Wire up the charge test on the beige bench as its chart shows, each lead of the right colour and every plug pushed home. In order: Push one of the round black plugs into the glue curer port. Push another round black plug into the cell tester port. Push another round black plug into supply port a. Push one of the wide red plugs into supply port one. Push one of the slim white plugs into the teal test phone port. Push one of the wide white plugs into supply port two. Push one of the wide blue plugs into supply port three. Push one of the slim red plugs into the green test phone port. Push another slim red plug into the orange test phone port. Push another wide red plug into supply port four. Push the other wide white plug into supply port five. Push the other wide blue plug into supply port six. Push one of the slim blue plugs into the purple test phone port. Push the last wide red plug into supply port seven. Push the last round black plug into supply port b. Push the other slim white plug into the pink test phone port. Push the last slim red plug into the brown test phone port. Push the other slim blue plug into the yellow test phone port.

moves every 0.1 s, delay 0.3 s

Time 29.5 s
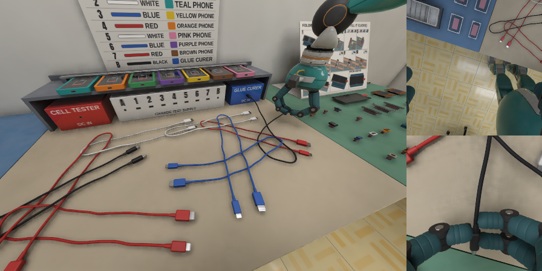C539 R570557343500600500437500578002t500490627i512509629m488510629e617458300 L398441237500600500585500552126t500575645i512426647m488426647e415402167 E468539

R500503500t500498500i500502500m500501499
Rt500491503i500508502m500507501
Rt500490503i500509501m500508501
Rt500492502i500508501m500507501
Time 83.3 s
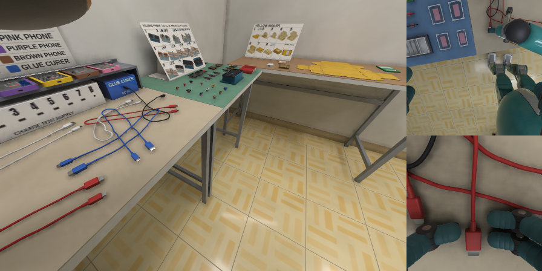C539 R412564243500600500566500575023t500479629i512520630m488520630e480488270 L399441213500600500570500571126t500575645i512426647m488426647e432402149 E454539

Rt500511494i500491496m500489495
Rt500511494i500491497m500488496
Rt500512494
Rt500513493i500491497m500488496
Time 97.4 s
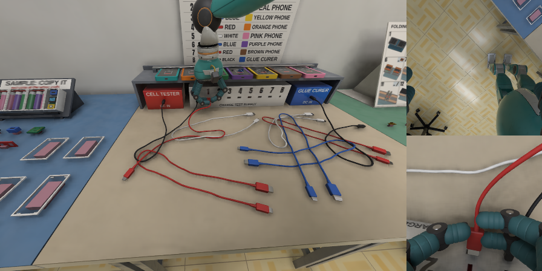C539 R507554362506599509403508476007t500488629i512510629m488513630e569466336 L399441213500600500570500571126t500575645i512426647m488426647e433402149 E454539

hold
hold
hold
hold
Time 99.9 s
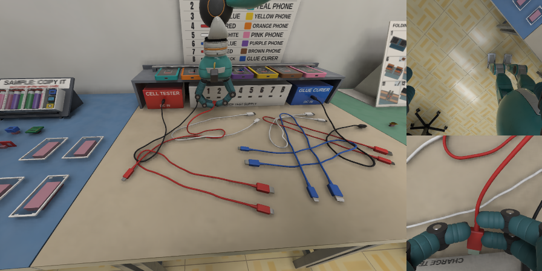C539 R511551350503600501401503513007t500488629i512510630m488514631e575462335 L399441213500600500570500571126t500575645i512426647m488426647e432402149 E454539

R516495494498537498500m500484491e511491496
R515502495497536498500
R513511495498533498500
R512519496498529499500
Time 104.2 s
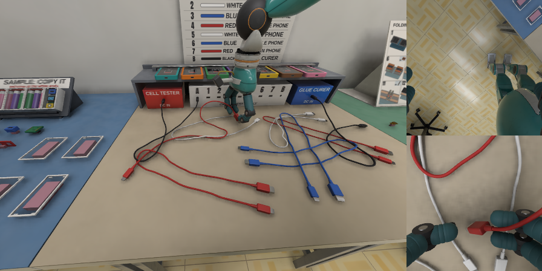C539 R528557343500600500471500596032t500475630i512524631m488524631e590459330 L399440213500600500570500571126t500575645i512426647m488426647e432402148 E454539

R511501504t500498500i500502500m500502500
R511500504t500494504i500508506m500508506
R511500503t500495505
R507500502
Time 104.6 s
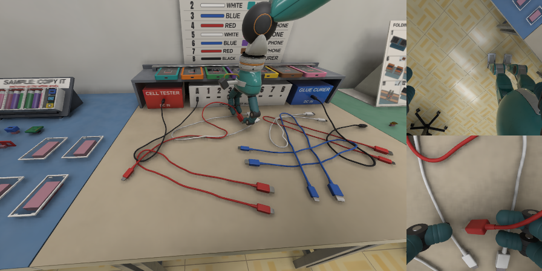C539 R532559344500600500471500596044t500469631i512530632m488530632e592459329 L399440213500600500570500571126t500575645i512426647m488426647e432402148 E454539

R502499501
R500493501
R500487500
R500480500
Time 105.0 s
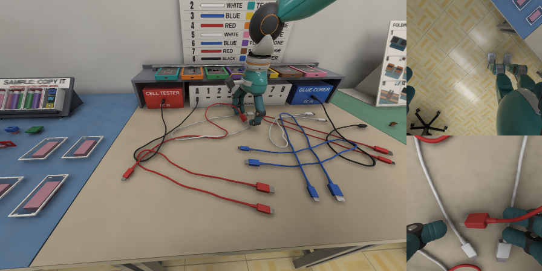C539 R535559345500600500471500596056t500463635i512537637m488537637e595457327 L399440213500600500570500571126t500575645i512426647m488426647e432402148 E454539

R500477499500500499500t500499500
R500479500
R500485499
R500493500
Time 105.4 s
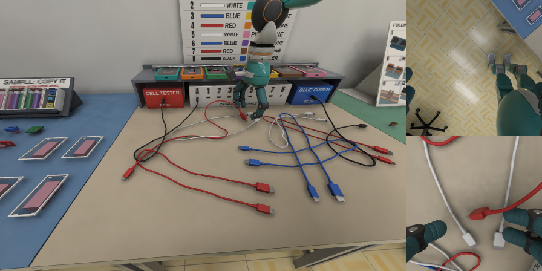C539 R535552346500600500471500596056t500463636i512537637m488537637e596455326 L399440213500600500570500571126t500575645i512426647m488426647e432402149 E454539

hold
hold
hold
hold
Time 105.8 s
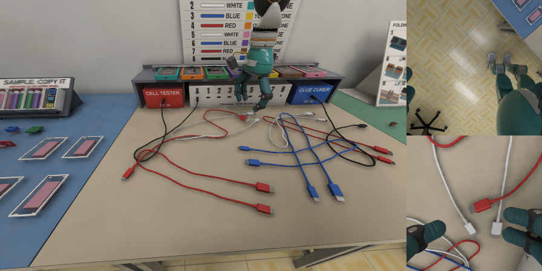C539 R535547345500600500471500596057t500462636i512537637m488537637e598452325 L399441213500600500570500571126t500575645i512426647m488426647e432402149 E454539

hold
R500499501500506500500t500505496i500492494m500492494
R500499501500512500500t500512494i500488494m500488494
R499499502500520500500t500511494i500489495m500489495e497497501
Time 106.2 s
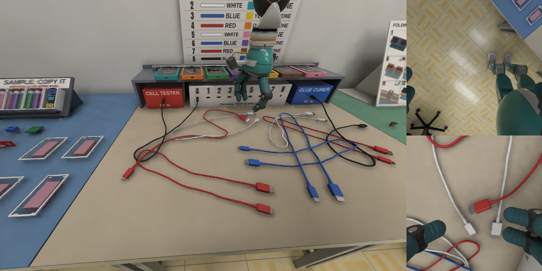C539 R535547345500600500471500596057t500462636i512537637m488537637e598452325 L399440213500600500570500571126t500575645i512426647m488426647e432402149 E454539

R499499503500527500500i500491498m500491498
R498499503500533500500i500494499m500494499
R499500503500537500500t500502500i500495500m500495500
R499501503500535500500t500505501i500500499m500500499
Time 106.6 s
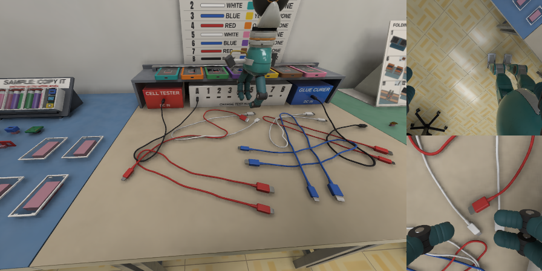C539 R535546346500600500494500600036t500473630i512526631m488526631e597451325 L399440213500600500570500571126t500575645i512426647m488426647e432402149 E454539

R499504503500532500500t500507499i500499499m500499499
R499513502501530500500t500502500i500499500m500499500
R499522502501527500500t500500499i500497500m500497500
R499528502500523500500t500502498i500494498m500494498
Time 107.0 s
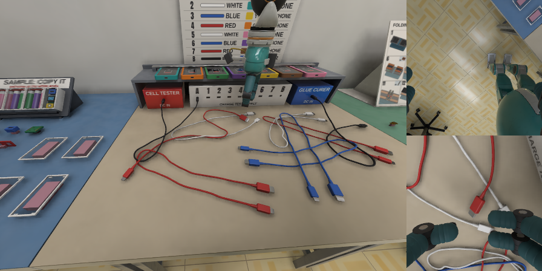C539 R534547347500600500544500590027t500477630i512521631m488521630e597452325 L399440213500600500570500571126t500575645i512426647m488426647e432402148 E454539

R500530502500518500500t500501500i500499500m500499500
R500525501500510501500t500500501i500501501m500501501
R500516500
R500508500
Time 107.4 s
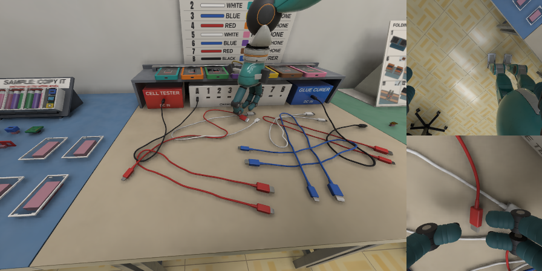C539 R534557348500600500574500567021t500480628i512518630m488517629e594456327 L399441213500600500570500571126t500575645i512426647m488426647e432402149 E454539

Rt500504500i500496500m500496500
Rt500505500i500495500m500495500
Rt500505500i500495500m500495500
Rt500503500i500495500m500495500
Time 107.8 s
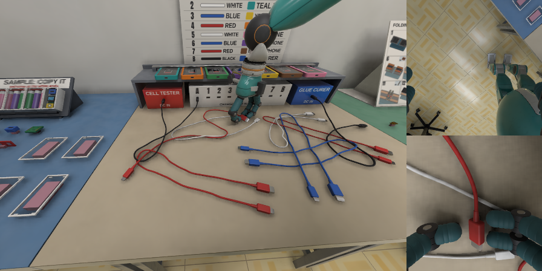C539 R534563349499600500578501562023t500479629i512519631m488519631e592460329 L399440213500600500570500571126t500575645i512426647m488426647e432402148 E454539

Rt500503500i500495500m500495500
Rt500503500
Rt500503500
Rt500501499i500498499m500498499
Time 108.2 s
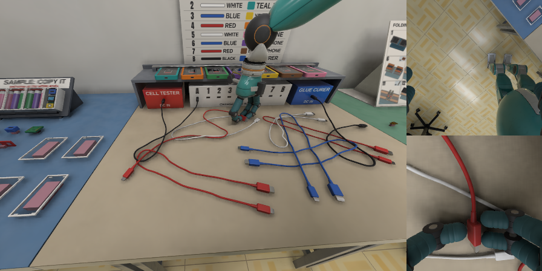C539 R534563349499600500578500563012t500485629i512513631m488513631e592460329 L399441213500600500570500571126t500575645i512426647m488426647e432402148 E454539

Rt500504496i500495497m500495497
Rt500507495i500493496m500493496
Rt500505497i500496498m500496498
Rt500505498i500496499m500496499
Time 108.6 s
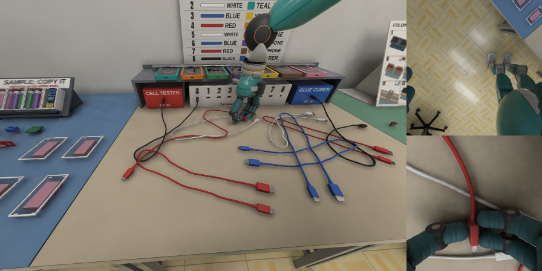C539 R534563349499600500578501563007t500487629i512511631m488510631e592460329 L399440213500600500570500571126t500575645i512426647m488426647e432402148 E454539

Rt500507497i500495499m500495499
Rt500511493i500491496m500491496
Rt500514490i500489494m500489494
hold
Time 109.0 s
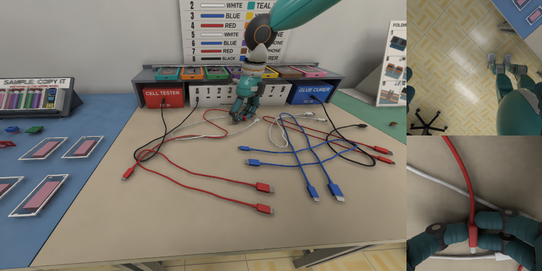C539 R534563349499600500578501563004t500487629i512509630m488508630e592460329 L399440213500600500570500571126t500575645i512426647m488426647e432402148 E454539

R500499500t500516489i500488493m500488493
R500496500i500487493m500487493
R500493500
R500491500t500516489
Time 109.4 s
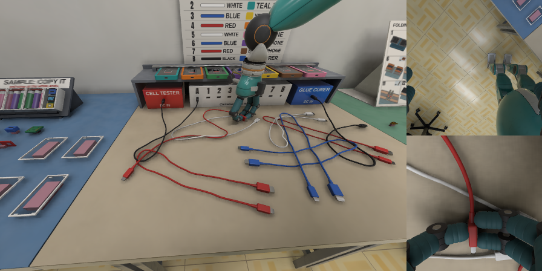C539 R534563349499600500578501563003t500488629i512508630m488508630e592460329 L399440213500600500570500571126t500575645i512426647m488426647e432402148 E454539

R500491500
R500494500
hold
hold
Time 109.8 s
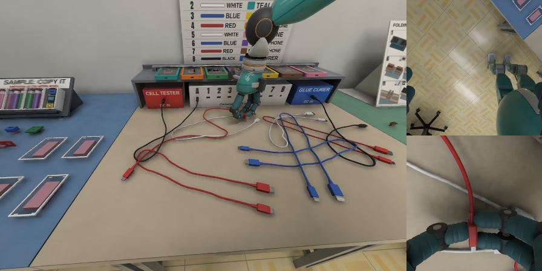C539 R534560349499600500578500563003t500488629i512508630m488508630e593459328 L399440213500600500570500571126t500575645i512426647m488426647e432402148 E454539

hold
R502500494500499499500
R504500488500497499500
R508501482500494500500
R510501477500492500500
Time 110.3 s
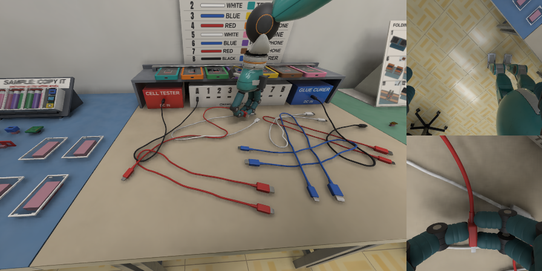C539 R534559348499600500578500563003t500488629i512508630m488508630e593458328 L399441213500600500570500571126t500575645i512426647m488426647e432402148 E454539

R510500473500488500500
R509500472500484500500
R508501473500481499500
R506501475499479499500
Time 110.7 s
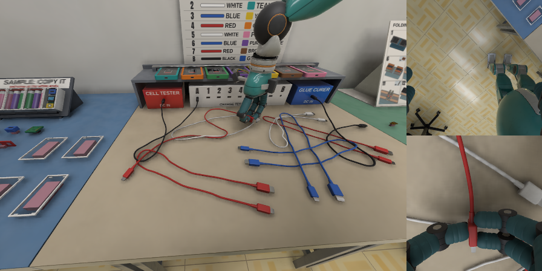C539 R537559340500600500571500570003t500488629i512508630m488508630e596456326 L399440213500600500570500571126t500575645i512426647m488426647e432402149 E454539

R505500478499478500500
R504500481499477500500
R503501483500476500500
R502501486500477500500e499498500
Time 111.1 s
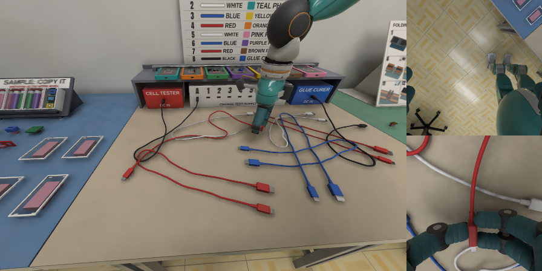C539 R540559328501600500547500588003t500488629i512508630m488508630e599455324 L399441213500600500570500571126t500575645i512426647m488426647e432402148 E454539

R501500490499478500500e500497500
R500499493499479500500e499498500
R501501495500482500500
R500501497500487500500
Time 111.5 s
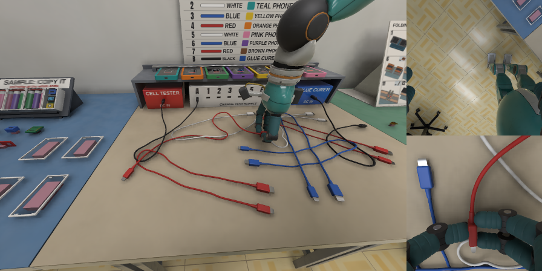C539 R542559321500600500514500599003t500488629i512508630m488508630e600454323 L399441213500600500570500571126t500575645i512426647m488426647e432402149 E454539

R499500498500498500500
R498500500500510500500
R498501501500518500500
R498501501500521500500
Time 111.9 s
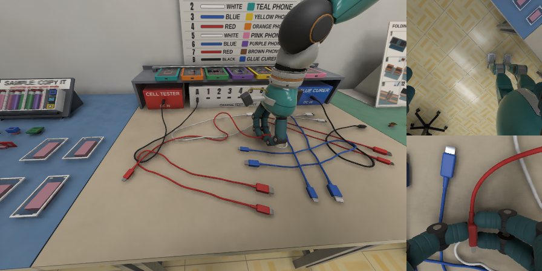C539 R542560319500600500491500600003t500488629i512508630m488508630e600454323 L399441213500600500570500571126t500575645i512426647m488426647e433402149 E454539

R498501501500523500500
R498502501500524500500
R498503501501523500500
R499503500501521500500
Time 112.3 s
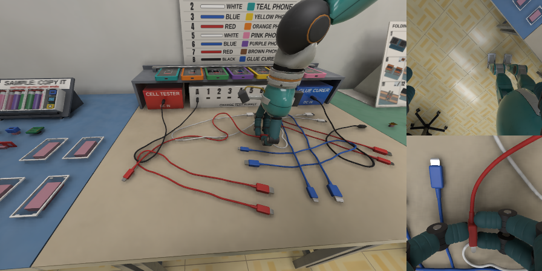C539 R541560320500600500518500598003t500488629i512508630m488508630e600455324 L399441213500600500570500571126t500575645i512426647m488426647e433402149 E454539

R499504499500519500500
R499504499500516500500
R499504500500512500500
R500503501500509500500t500513491i500490495m500490495
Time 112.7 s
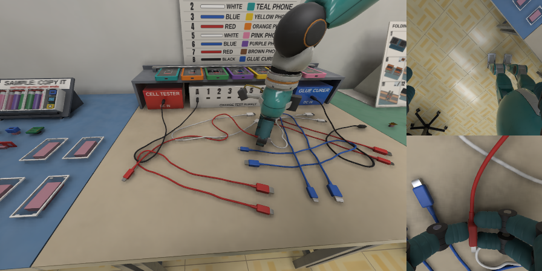C539 R540561320500600500549500587003t500488629i512508630m488508630e599456324 L399441213500600500570500571126t500575645i512426647m488426647e433402149 E454539

R500501500t500505497i500497498m500496498
Rt500499500i500501500m500501500
R500500500t500498500i500502500m500502500
Rt500496500i500503500m500503500
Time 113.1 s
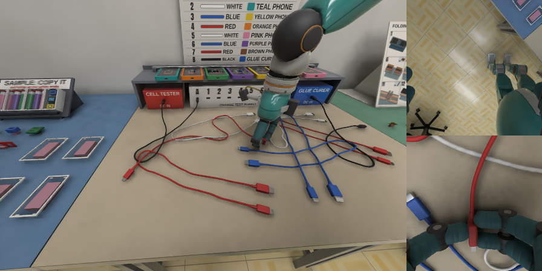C539 R540563320501600500563500577003t500488629i512508630m488508630e598458325 L399441213500600500570500571126t500575645i512426647m488426647e433402149 E454539

Rt500496500i500504500m500504500
Rt500489500i500512500m500512500
Rt500492500
Rt500495500
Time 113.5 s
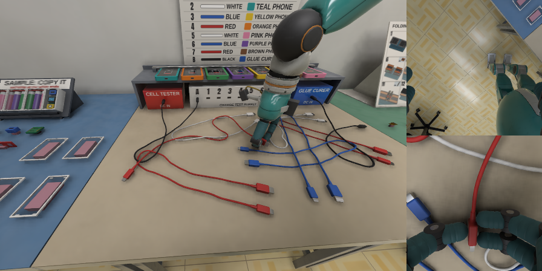C539 R540563320500600500563500577009t500485630i512511631m488510631e598458325 L399441213500600500570500571126t500575645i512426647m488426647e433402149 E454539

hold
hold
hold
hold
